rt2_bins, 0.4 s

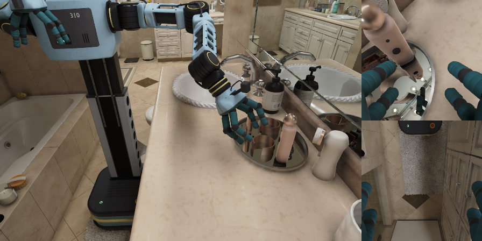R 345 16 1288, 0 0 -100, 0 100 0, 112, tips 19 -66 131, 19 66 131, -19 66 131, -19 -66 131. L 541 618 1062, 42 56 -71, 66 -73 -19, 58, tips 19 37 131, 19 -37 131, -19 -37 131, -19 37 131. Camera 1031 431 1420, -84 -1 -54, 1 100 -5

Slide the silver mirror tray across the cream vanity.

0 128 128 128 128 128 128 0 128 128 128 128 128 128 128 128 128 128 128 128 129 117 123 113 153 88 120 128 128 128 128 128 128 128 128 128 128 128 128
